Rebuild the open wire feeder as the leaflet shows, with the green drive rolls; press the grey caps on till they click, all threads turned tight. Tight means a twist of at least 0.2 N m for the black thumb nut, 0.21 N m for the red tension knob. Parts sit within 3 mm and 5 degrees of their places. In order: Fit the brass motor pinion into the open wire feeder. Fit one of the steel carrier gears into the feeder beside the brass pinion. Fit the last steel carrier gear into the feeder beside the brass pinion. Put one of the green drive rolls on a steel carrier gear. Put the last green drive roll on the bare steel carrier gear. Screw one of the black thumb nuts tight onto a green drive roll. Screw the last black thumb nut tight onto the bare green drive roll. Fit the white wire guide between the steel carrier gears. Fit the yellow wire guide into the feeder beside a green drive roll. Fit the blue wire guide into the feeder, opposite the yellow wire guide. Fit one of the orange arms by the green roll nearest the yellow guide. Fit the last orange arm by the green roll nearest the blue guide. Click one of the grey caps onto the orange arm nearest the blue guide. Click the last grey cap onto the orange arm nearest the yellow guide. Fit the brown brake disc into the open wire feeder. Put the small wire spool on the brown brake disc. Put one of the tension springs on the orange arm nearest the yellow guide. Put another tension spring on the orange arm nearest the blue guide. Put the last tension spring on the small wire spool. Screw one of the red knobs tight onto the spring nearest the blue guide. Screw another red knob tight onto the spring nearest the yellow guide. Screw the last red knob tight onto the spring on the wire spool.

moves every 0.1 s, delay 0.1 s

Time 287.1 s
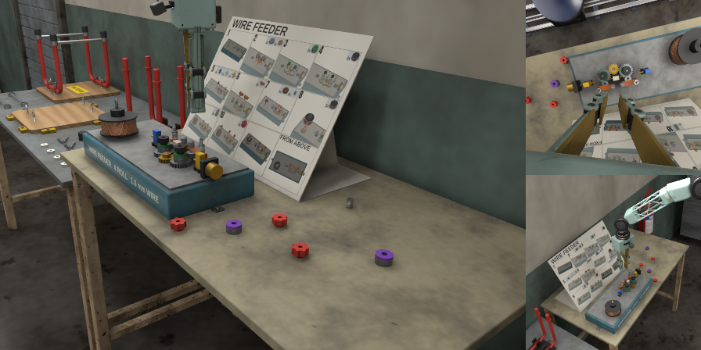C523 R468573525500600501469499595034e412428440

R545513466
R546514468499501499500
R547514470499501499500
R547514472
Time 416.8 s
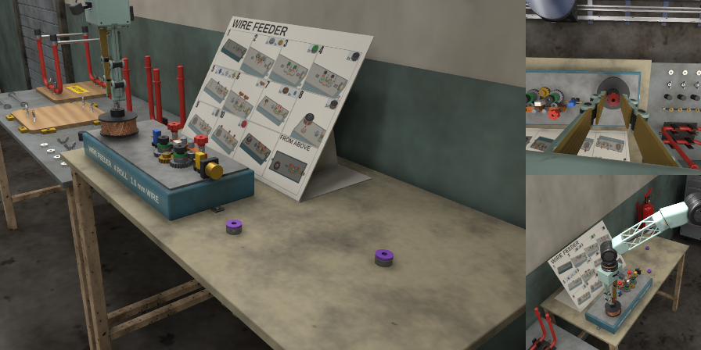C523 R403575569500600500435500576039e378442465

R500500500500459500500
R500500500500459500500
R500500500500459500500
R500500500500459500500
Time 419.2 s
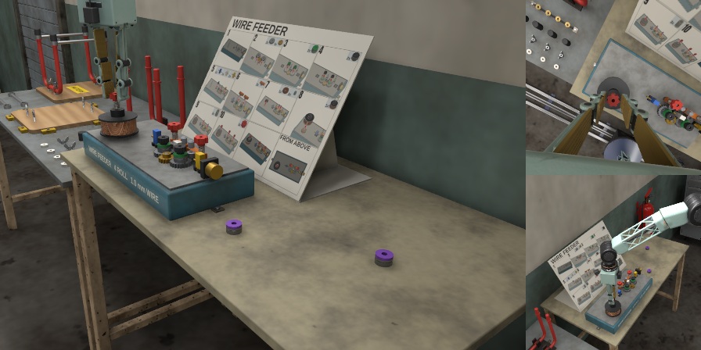C523 R403575569500600500589500454036e378442465

R500500500500524500500
R500500500500536500500
R500500500500541500500
R500500500500542500500
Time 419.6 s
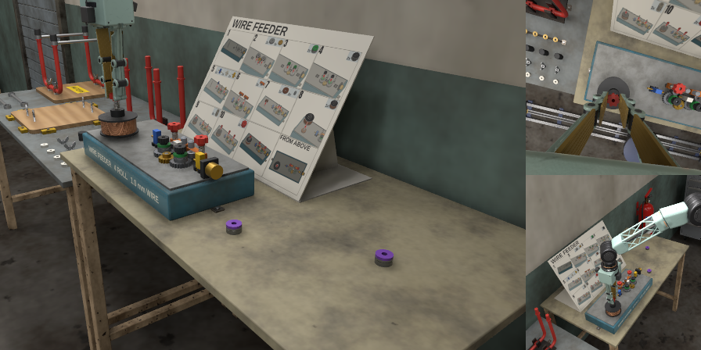C523 R403575569500600500560500420028e378442465

R500500500500542500500
R500500500500541500500
R500500500500541500500
R500500500500541500500
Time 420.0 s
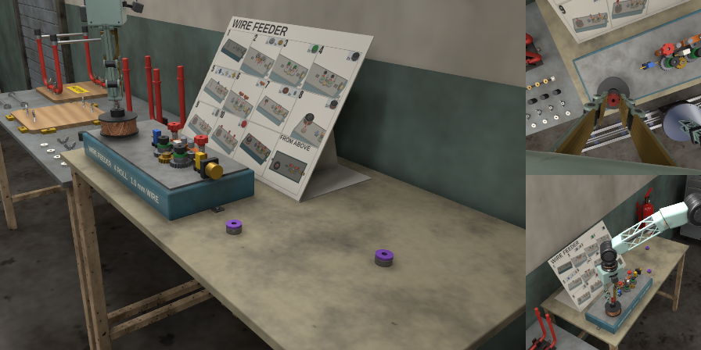C523 R403575569500600500502500400028e378442465

R500500500500541500500
R500500500500541500500
R500500500500542500500
R500500500500542500500
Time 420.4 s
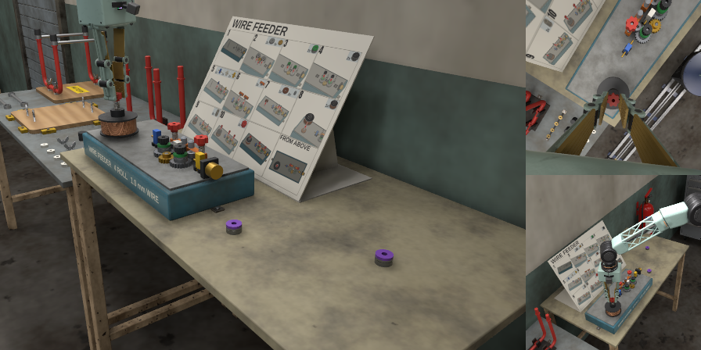C523 R403575569500600500438500422028e378442465

R500500500500541500500
R500500500500541500500
R500500500500541500500
R500500500500541500500
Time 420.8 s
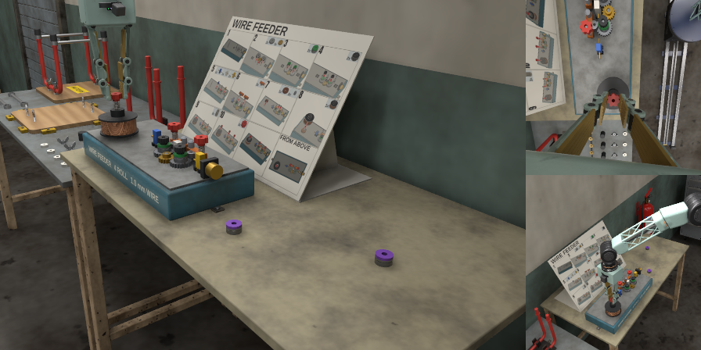C523 R403575569500600500407500464028e378442465

R500500500500541500500
R500500500500541500500
R500500500500541500500
R500500500500541500500
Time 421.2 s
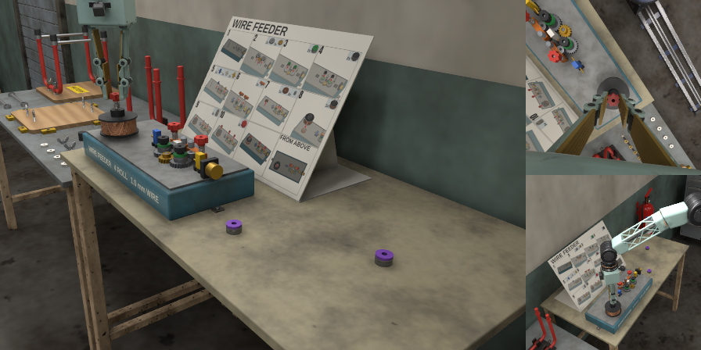C523 R403575569500600500403500524028e378442464

R500500500500541500500
R500500500500541500500
R500500500500541500500
R501500500500542500500
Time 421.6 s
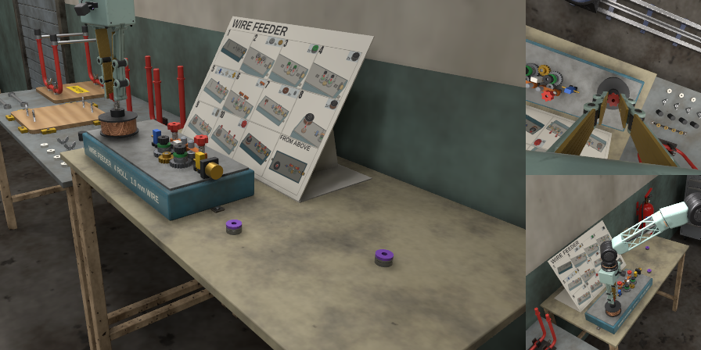C523 R403575569500600500434500575028e378442464

R501500500500542500500
R500500500500541500500
R500500500499541500500
R500500500499541500500
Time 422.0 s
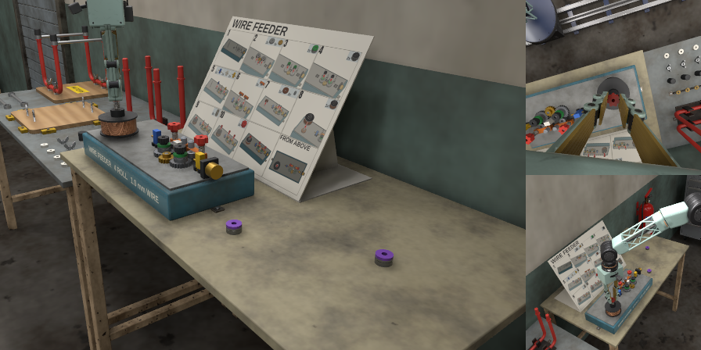C523 R403576569500600500490500599028e378442464

R501500500499541500500
R501500500499541500500
R501500500499541500500
R500500500500541500500
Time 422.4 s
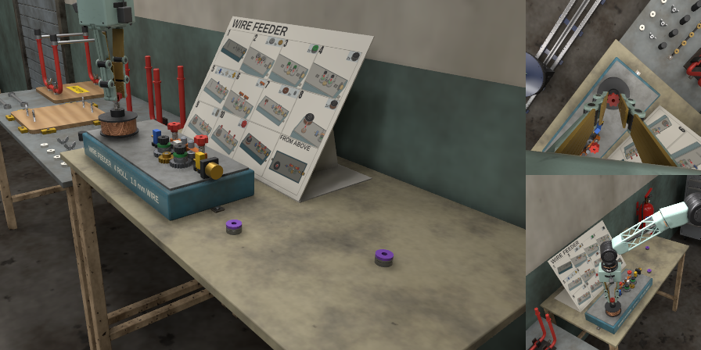C523 R403576569500600500548500588028e378442465

R500500500500541500500
R500500500500541500500
R501500500500541500500
R501500500500541500500
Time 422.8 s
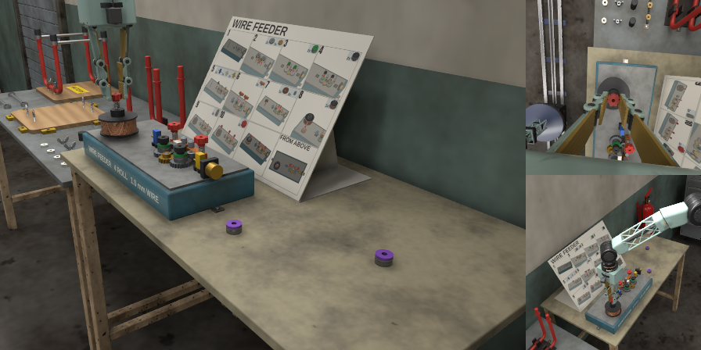C523 R403576569500600500590500544028e378442465

R501500500500541500500
R500500500500534500500
R500500500500518500500
hold
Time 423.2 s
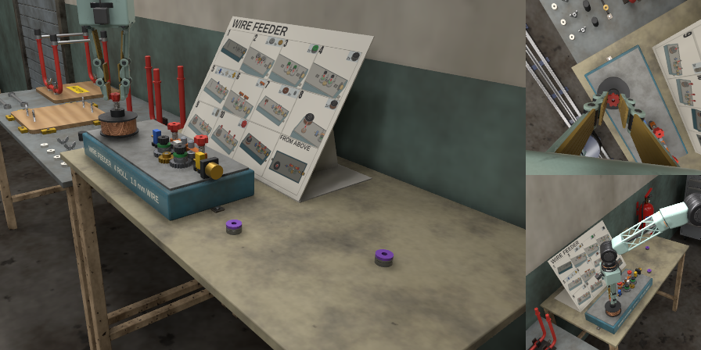C523 R403576569500600500600500499028e378442465

hold
R501500500500497500510
R501500500500492500500
R501500500500479500500
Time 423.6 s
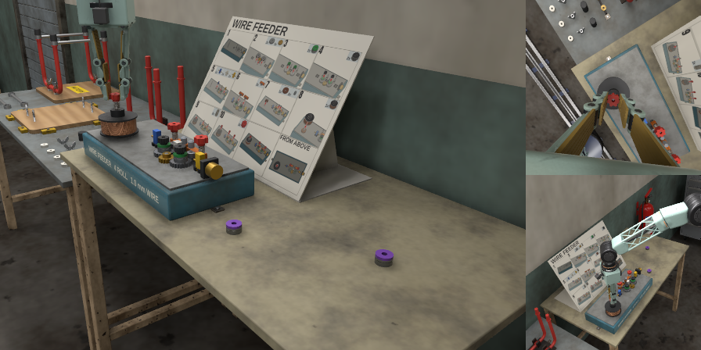C523 R403576569500600500600500504029e378442465

R500500500500466500500
R499500500500459500500
R499500500500458500500
R500500500500459500500
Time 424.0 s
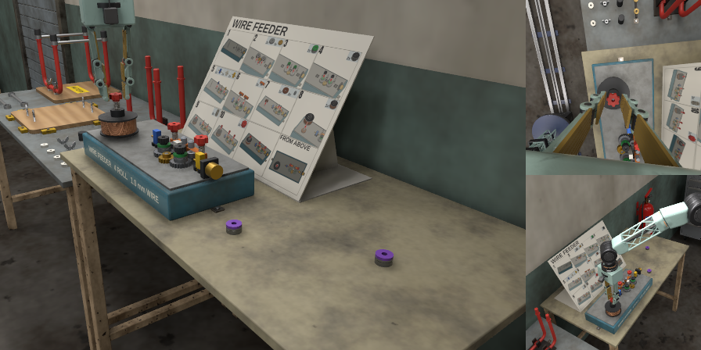C523 R403576569500600500583500556038e378442465

R501500500500459500500
R500500500499459500500
R500500500499459500500
R500500500500459500500
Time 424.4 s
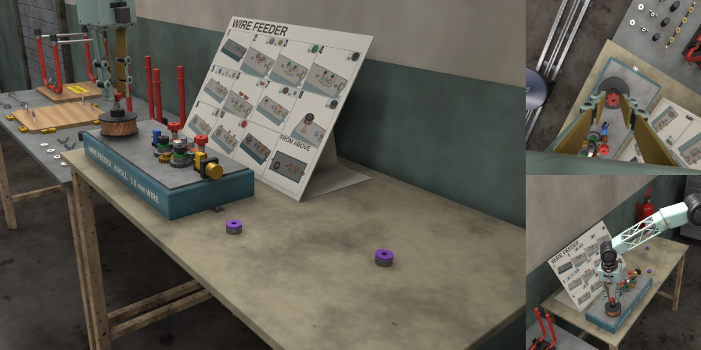C523 R403576569500600500536500593039e378442465

R500500500500459500500
R500500500500459500500
R500501501500458500500
R500500500500458500500
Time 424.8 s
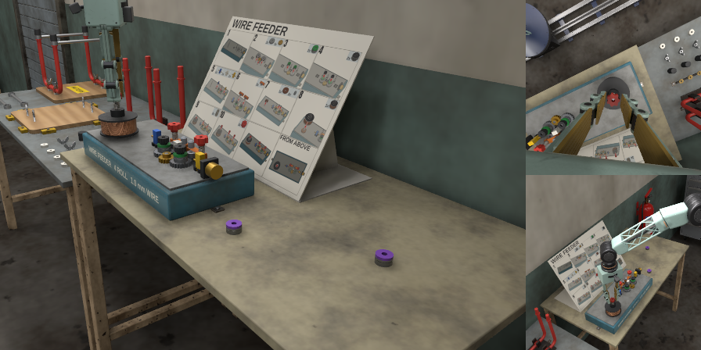C523 R403576569500600500476500597038e378442465

R500499500500459500500
R500500500500459500500
R500500500500459500500
R500500500500459500500
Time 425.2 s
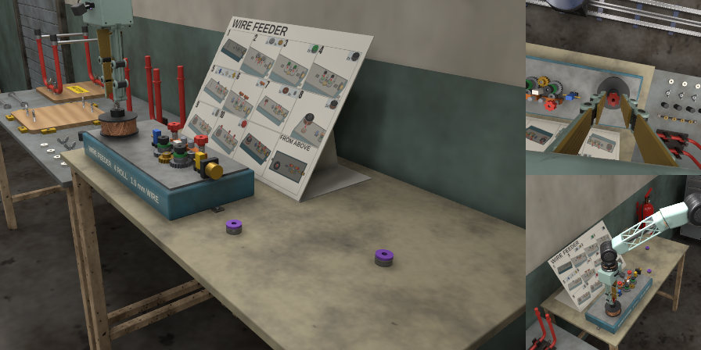C523 R403576569500600500424500565038e378442465

R500500500500459500500
R500500500500459500500
R500500500500459500500
R500500500500459500500
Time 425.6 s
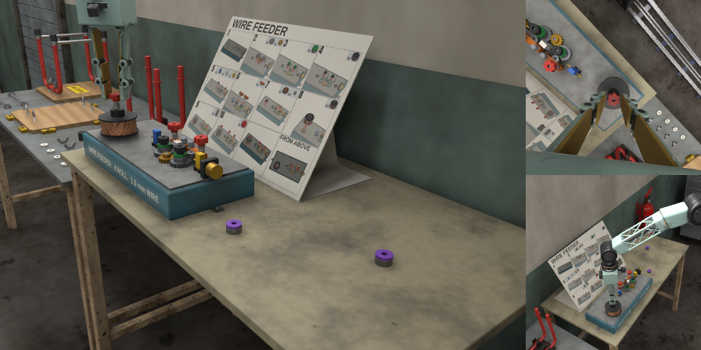C523 R403576569500600500401500510038e378442465

R500500500500459500500
R500500500500459500500
R500500500500459500500
R500500500500459500500
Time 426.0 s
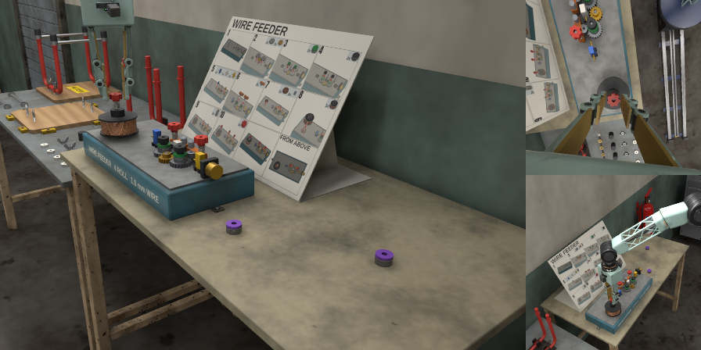C523 R403576569500600500413500451038e378442464

R500500500500459500500
R500500500500459500500
R500500500500459500500
R500500500500459500500
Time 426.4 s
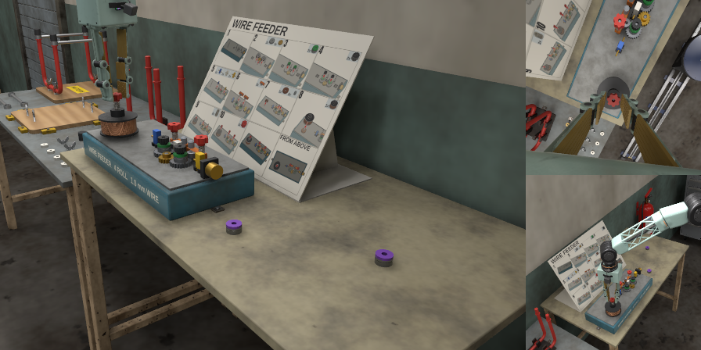C523 R403576569500600500464500407038e378442465

R500500500500459500500
R500500500500459500500
R500500500500459500500
R500500500500459500500
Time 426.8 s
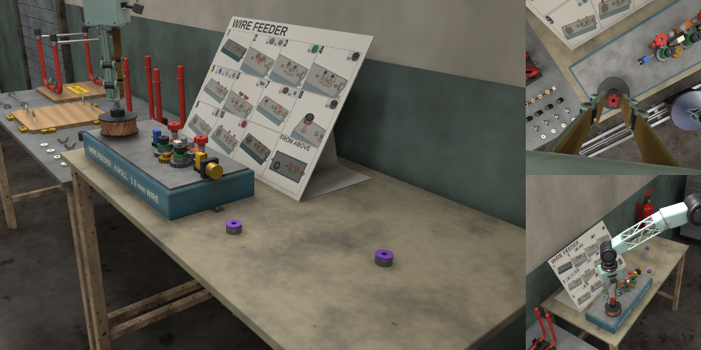C523 R403576569500600500516500401038e378442465

R500500500500459500500
R500500500500459500500
R500500500500459500500
R500500500500459500500
